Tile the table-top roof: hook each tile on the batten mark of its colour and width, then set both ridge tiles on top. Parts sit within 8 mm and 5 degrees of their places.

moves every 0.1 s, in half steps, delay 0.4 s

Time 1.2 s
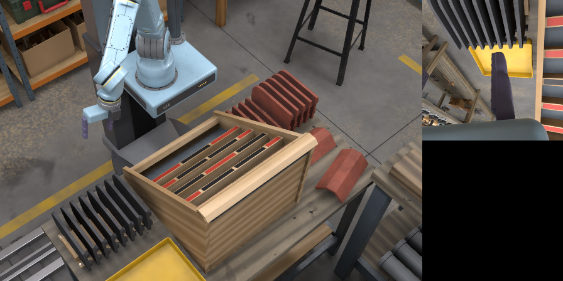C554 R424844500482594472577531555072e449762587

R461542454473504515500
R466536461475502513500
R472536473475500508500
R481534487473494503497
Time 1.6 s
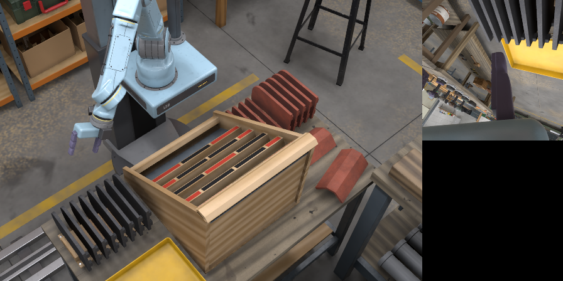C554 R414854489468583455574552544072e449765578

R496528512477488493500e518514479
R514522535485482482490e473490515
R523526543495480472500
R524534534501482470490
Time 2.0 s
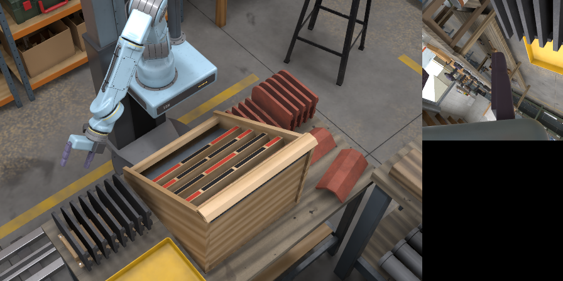C554 R407863482463570439570564531071e460773563

R523544524504482469500
R523552520508482466488
R518554517509484465500
R518556515509484465487
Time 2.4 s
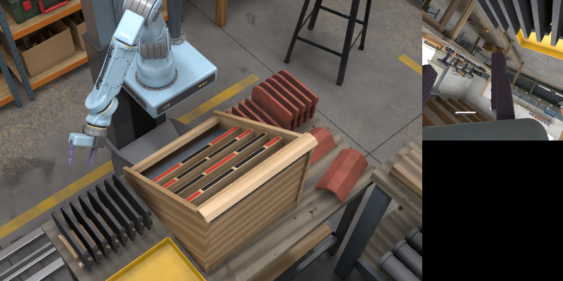C554 R410868488481570431575556536059e454772565

R517552513508484466500
R516554516508484466487
R518554515508486466500
R518550515506486468493
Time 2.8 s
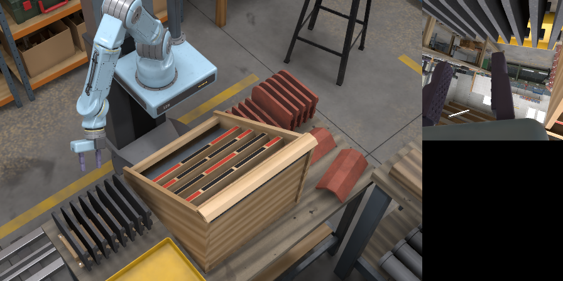C554 R415881493510575435581532549037e436775563

R513540513504488473500
R509528509504492480500
R504514505503496491500
hold
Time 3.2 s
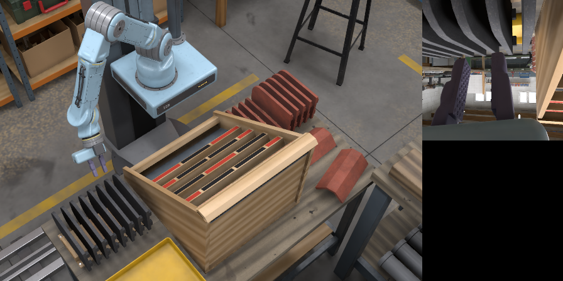C554 R418891496533574441581511558022e427781558

hold
R507514489
R516528478
R526544464498500501500
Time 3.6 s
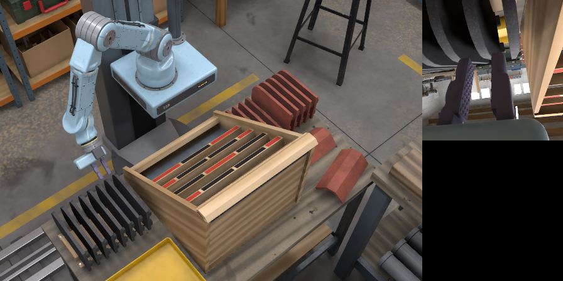C554 R420896497544571445578500563020e419787554

R530550458
R527548461
R520534472
R508518485
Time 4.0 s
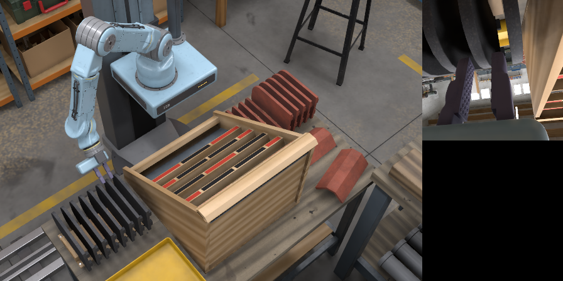C554 R422900494544571445578500563020e419789552

R497506491
hold
hold
R500498500500500500480
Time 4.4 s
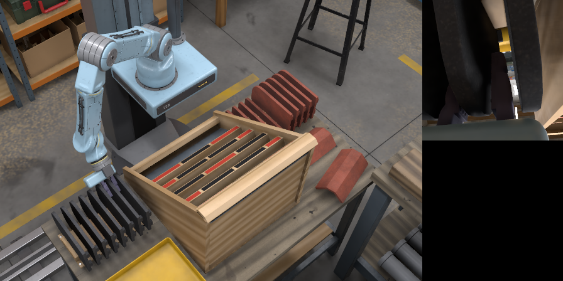C554 R428909487544571445578500563020e420797544

hold
hold
hold
hold
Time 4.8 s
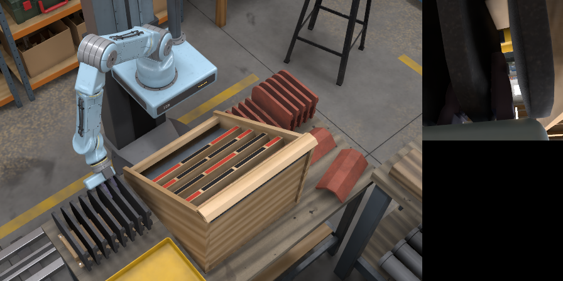C554 R427909486544571445578500562020e420798543

hold
hold
hold
R500484500
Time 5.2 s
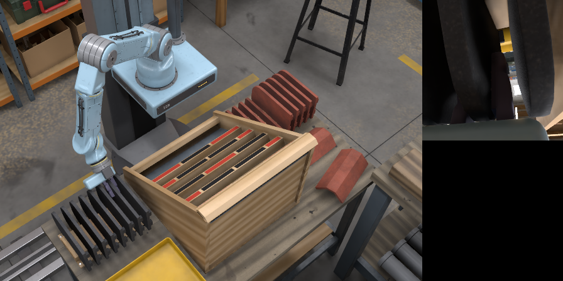C554 R427909486544571445578500563010e420798543

R500464500
R500436500
R499414504496500499500
R497402516489500506500
R494404527484500514500
R493406536479502520500
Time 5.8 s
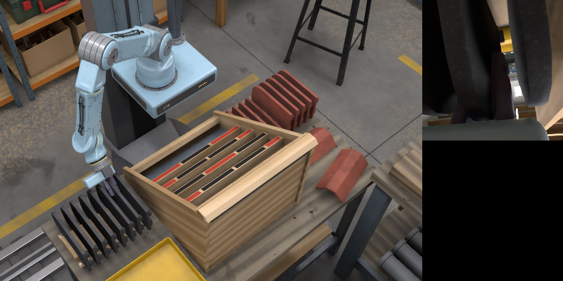C554 R427906486544571445578500562010e421796545

R492404540474502523500
R485408539472504524500
R477418527474504523500
R465434509474502523500
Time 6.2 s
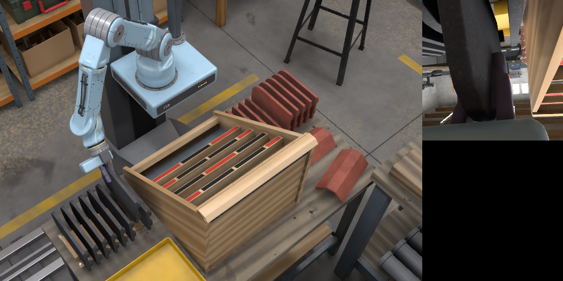C554 R426887489539570441578508562010e427782557

R453450492474502523500
R435468471473504526500
R425484453473504526500
R421500440476502523500
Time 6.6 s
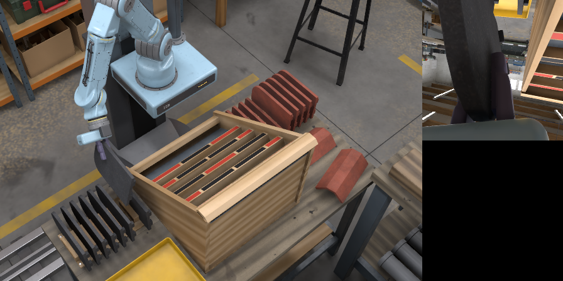C554 R423868497525564428576533556010e435769574

R417506435476502523500
R415510434476504523500
R414510432475504521500
R418510432477502520500
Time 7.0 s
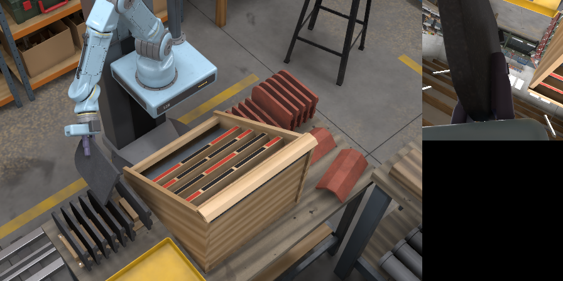C554 R408861490511552415567559545010e432771571

R417510433476502523500
R417514435474504523500
R420520436474504523500
R429528444475504525500
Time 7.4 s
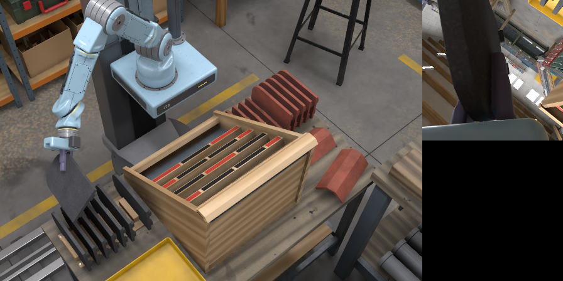C554 R393863477502540408558574534010e426779561

R433534451473502526500
R442542458471502527500
R448548465470504525500
R458552470472504524500
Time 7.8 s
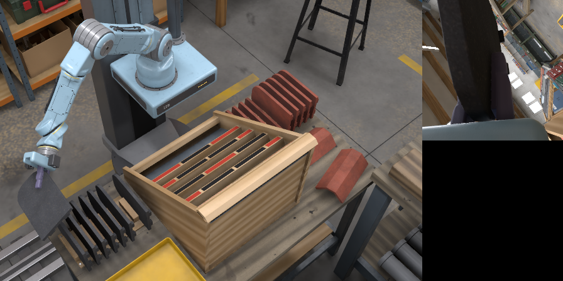C554 R375866462495524403544588519010e417793549

R462552475476502523500
R475540483481500519500
R484526489485502511500
R494512494491502505500
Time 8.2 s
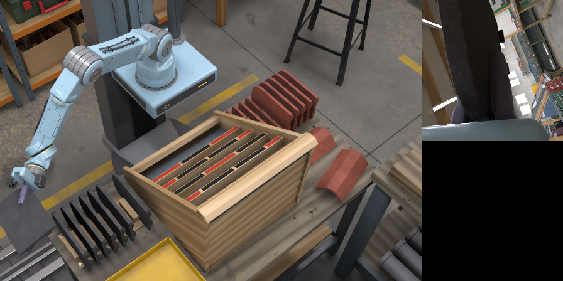C554 R362875453490503401526597500010e407812540

hold
hold
R500496500
hold
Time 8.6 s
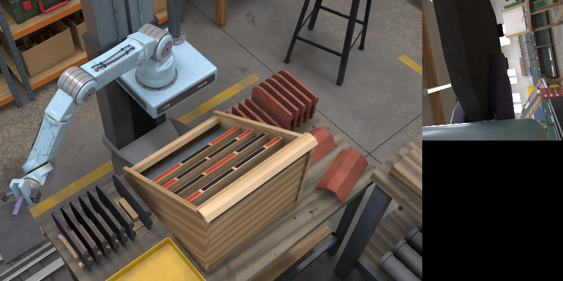C554 R356884448488488401513598487010e400829537

B500503500
R500496500496500501500 B500509500
B500517500
R503496501496500499500 B500524500
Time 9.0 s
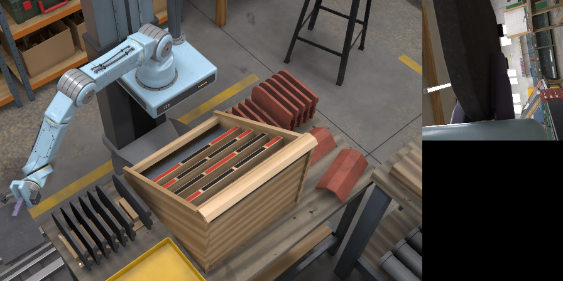C554 R356885448488488401512598486010e400830536

B501530500
B501536500
B500542500
B500547500
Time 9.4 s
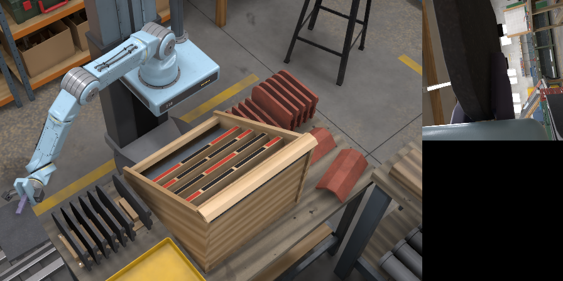C554 R361885452488487402512598486010e405830540

B501551500
B501556500
B501560500
B501563500
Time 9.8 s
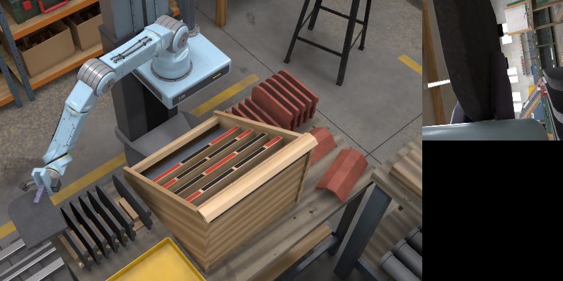C554 R374885463488487402512598485010e418830551

B501566500
B501568500
B501570500
R501496502 B501570500
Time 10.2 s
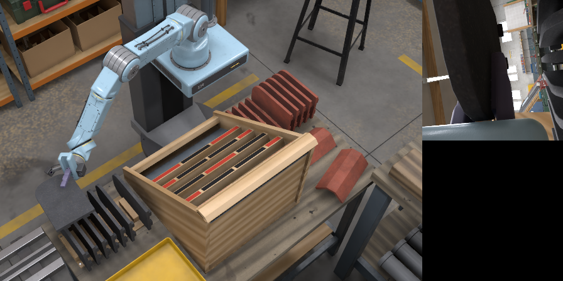C554 R392885477488487402512598485010e433830563

B501570500
B501571500
B501569500
B501567499
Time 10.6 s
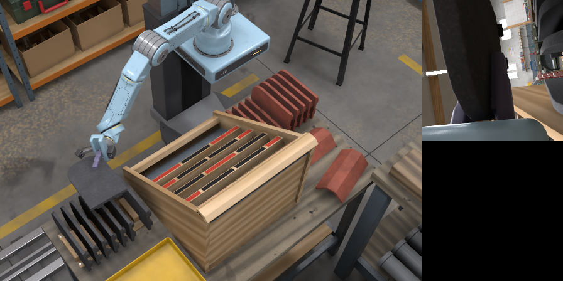C554 R415885496488487402512598485010e456830582

B500563499
B500561500
B501559500
B501554500
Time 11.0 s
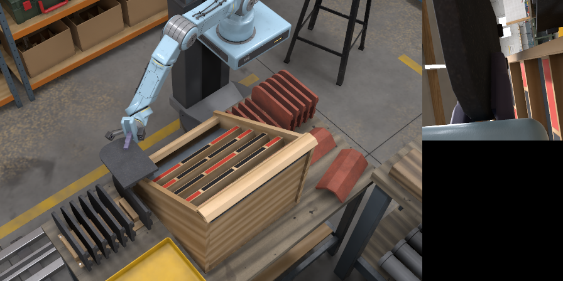C554 R439885515488487402512598485010e480830601

B501549500
B500544500
B500538500
B501532500
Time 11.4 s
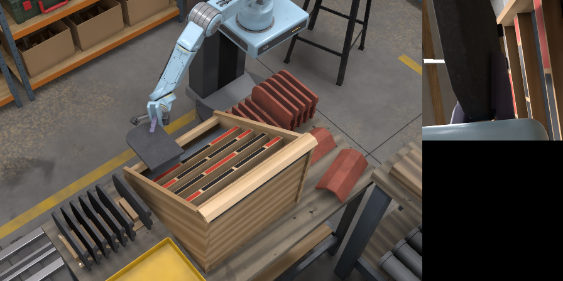C554 R459885532488487402512598485010e500830618

B500526500
B500520500
B501513500
B500506500
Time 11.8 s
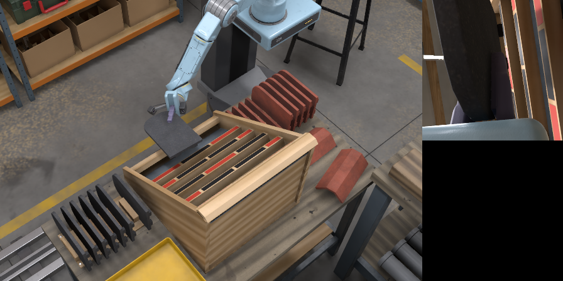C554 R473885543488487402512598485010e515830630

hold
hold
hold
hold
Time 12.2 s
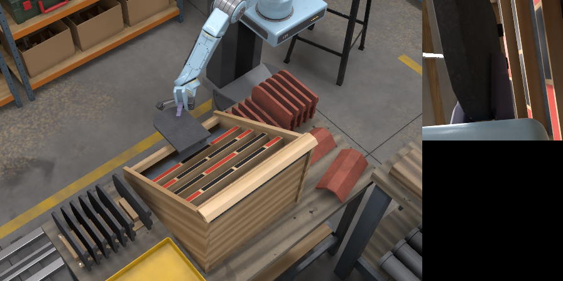C554 R479885548488487402512598485010e522830636

hold
R503514497496496501500
R506534494496494501500
R511558488496492501500
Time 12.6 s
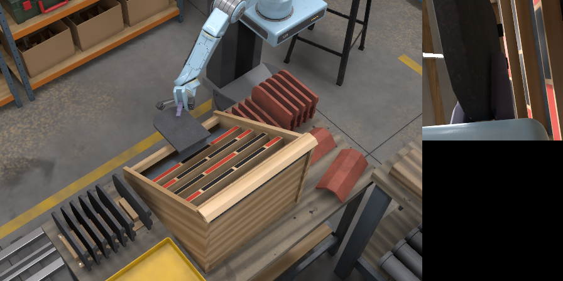C554 R479885548488487402512598485010e523830636

R514566485496490501500
R509560489
R503538497496498499500
R499522504
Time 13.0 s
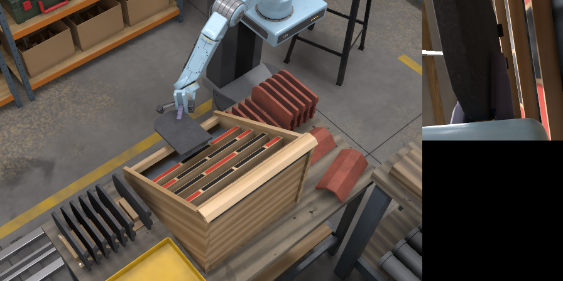C554 R480890547491486401512598485010e522834636

R494514506
R496506506
hold
hold
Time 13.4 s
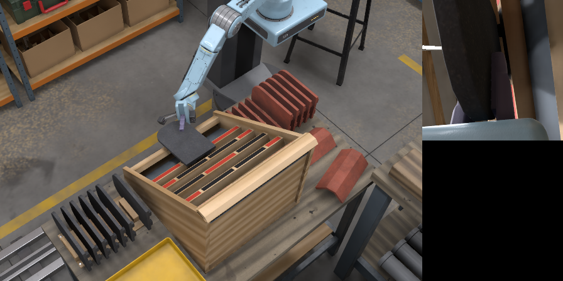C554 R481902545495485401512598485010e520847634

hold
R499500503503500501510
R499500503503500501509
hold
hold
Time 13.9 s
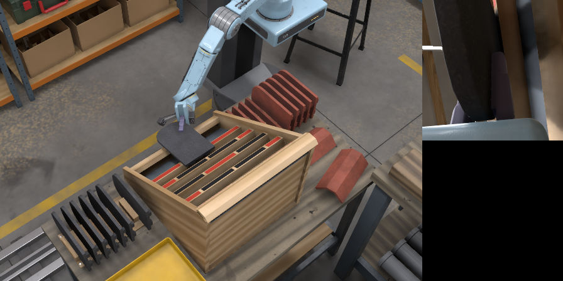C554 R481903545495484401513598484010e519849634

R496506506503500501500
R488516515506500504500
R479528526509500509500
R473536534514500510500
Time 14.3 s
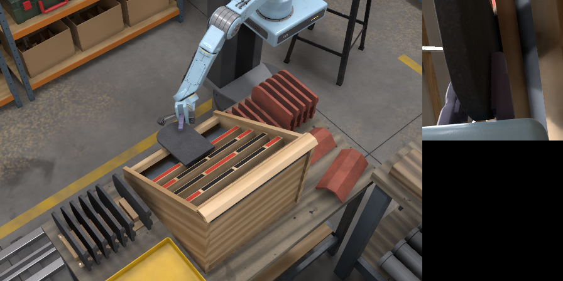C554 R481903546495485401512598485020e519848634

R472540537516500511500
R472540537514500510500
R472540537511500509500
R472534537
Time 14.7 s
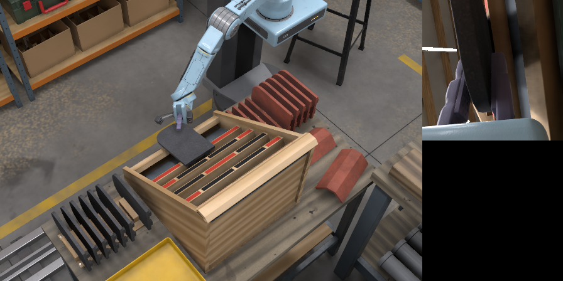C554 R478908549496490401508599489020e518850635

R480532540507500496500
R493536549514500485500
R513530552520500477500
R534516552523500473500
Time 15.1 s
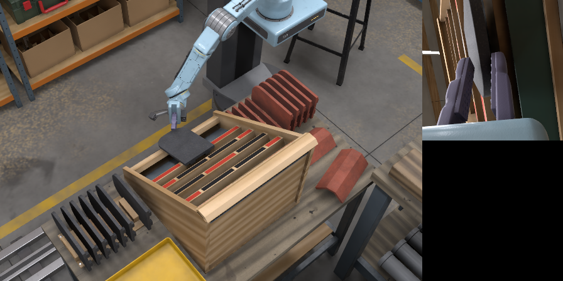C554 R471917558496499400500600499020e514853637

R553500546525500473500
R566488539524500471500
R578476537524500471500
R585470535524500471500
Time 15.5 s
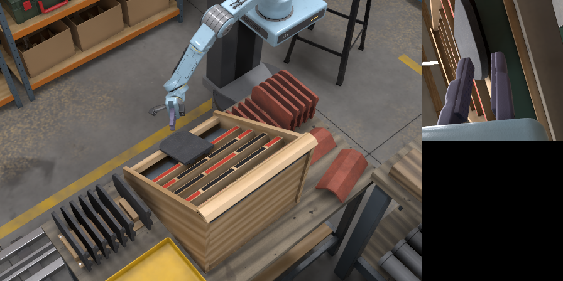C554 R471923567496510401513599510020e513851639

R587468534524500471500
R587466534526500470500
R589466534527500472500
R587466534525500473500
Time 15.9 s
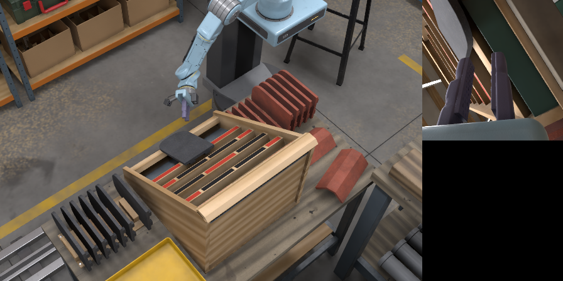C554 R486920576500528404533591527020e518834638

R587466534524500471500
R590466535526500470500
R592466535526500470500
R592466535524500471500
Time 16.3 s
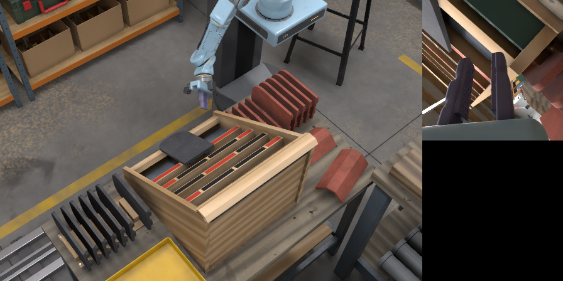C554 R505913584507545411551575542020e529816639

R588468536525500473500e549442526
R589470538527500472500e547446527
R586474537526500470500e537452530
R582478538524500471500
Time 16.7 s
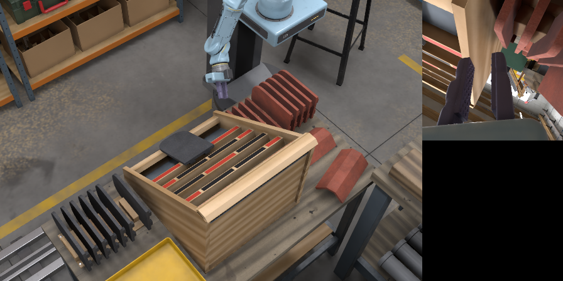C554 R523905593517558420565554553020e539801643

R582482538525498473500
R580484539525500473500
R568490532522500476500
R550494523515500482500
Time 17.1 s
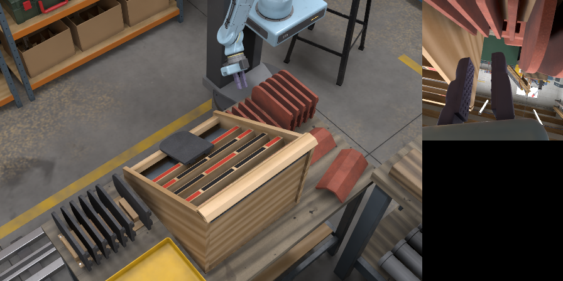C554 R542899601530567432574528561020e548789649

R528496514509500489500
R511498507
hold
hold
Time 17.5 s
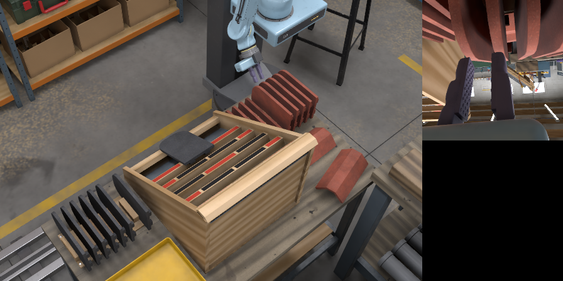C554 R557897609542571443577504563020e552783655

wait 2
R509512489
R518526477
R527544466
R528552459
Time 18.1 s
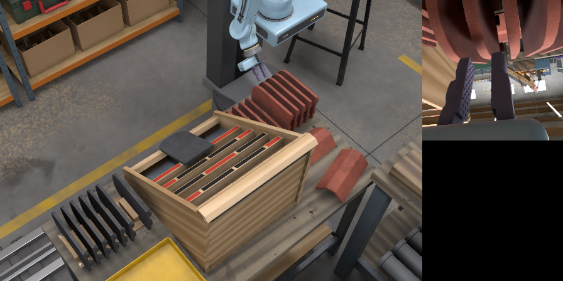C554 R560896610545571445578500563020e552782655

R527548461
R518532473
R508516485
R499504492
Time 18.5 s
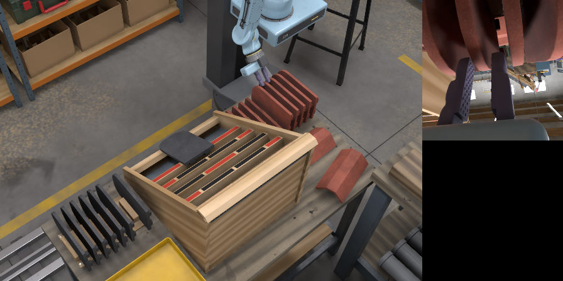C554 R563901606545571445577500563020e553786650

R495498497
hold
hold
R500500500500502500480
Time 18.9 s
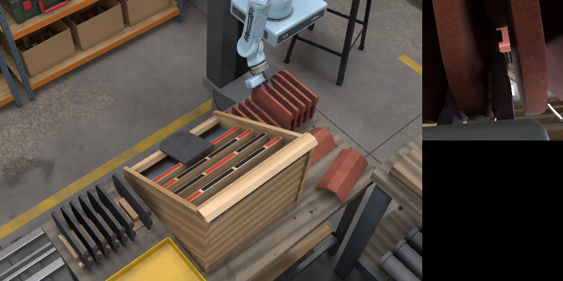C554 R567909600545571445577500563020e555794643

hold
hold
hold
hold
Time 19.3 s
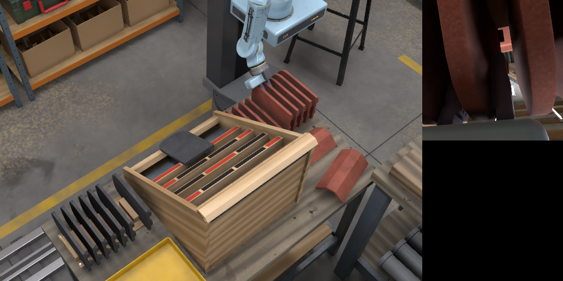C554 R567909599545571445578500563019e554794643

hold
hold
hold
hold
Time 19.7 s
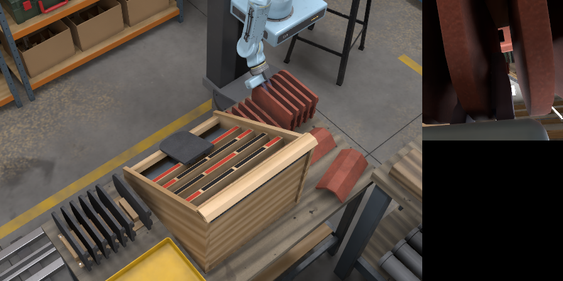C554 R567909599544571445578500563011e555793643

R500482500
R500462500
R500434500
R497418505496498499500
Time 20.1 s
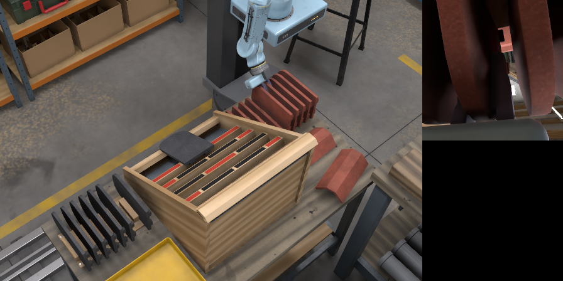C554 R567909599544571445578500563010e555793643

R484408520494500502500
R468410538494500502500
R458416550492500503500
R451420556491500505500
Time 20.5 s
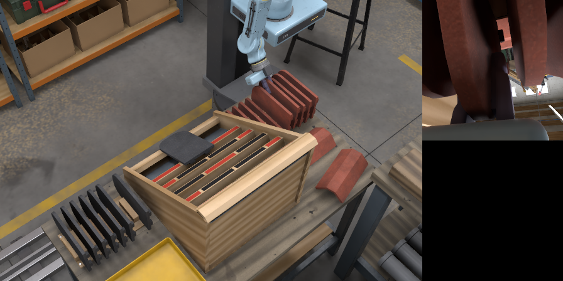C554 R567902599544572446578500563010e556787648

R451424556490502508500
R448426553490502508500
R441430543487502511500
R432438525482502515500
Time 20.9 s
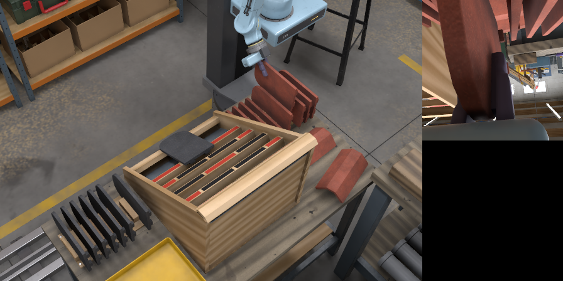C554 R561883606542571443578504563010e557774665

R430458492477502520500
R432482461474502523500
R437504437473504526500
R442516427473504526500
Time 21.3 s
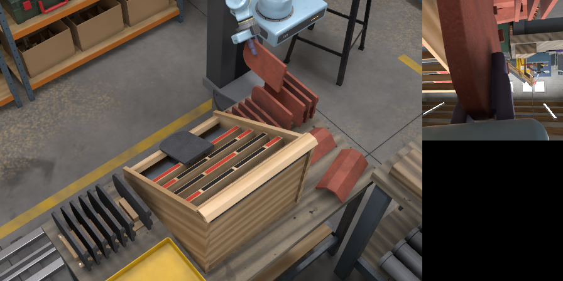C554 R550868617537570438578514561010e559764684

R446522419473504526500
R447524417473504526500e473546420
R446524419473504526500
R448524418473502526500
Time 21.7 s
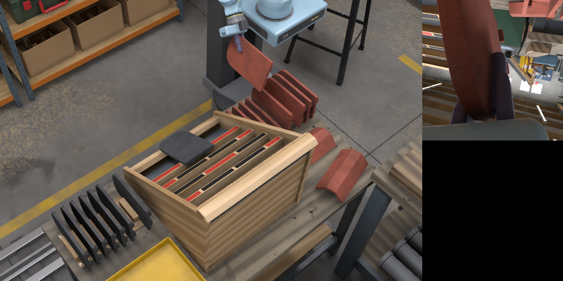C554 R535863611524563426575537556010e557765683

R446524419471504527500
R448522418471504527500
R449522418473504526500
R450522420473502526500
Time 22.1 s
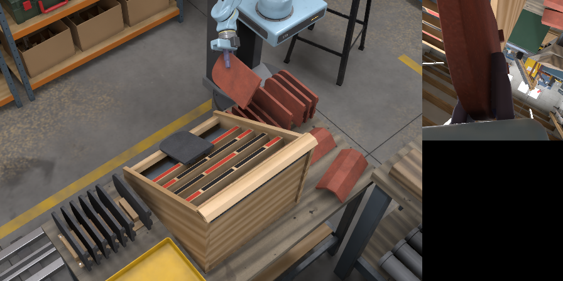C554 R522869591509550414565563543010e550777663

R452522425473502526500
R456526432471504527500
R468530449471504527500
R479536469473504526500
